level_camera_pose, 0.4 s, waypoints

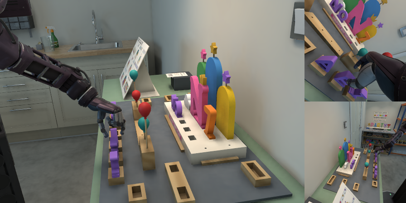R -135 356 693, 11 96 -24, 99 -7 14, 21, tips 13 16 104, 12 63 105, 5 36 62, -8 34 56, -18 33 50. Base. Camera 463, -2 36 93, 100 6 0
R466589423511596476599493514021t500500500i500500500m500500500r500500500l500500500 B500500500

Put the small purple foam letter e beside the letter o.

R466595424511597476599493514010t500508500i500491500l499500499 B501501501
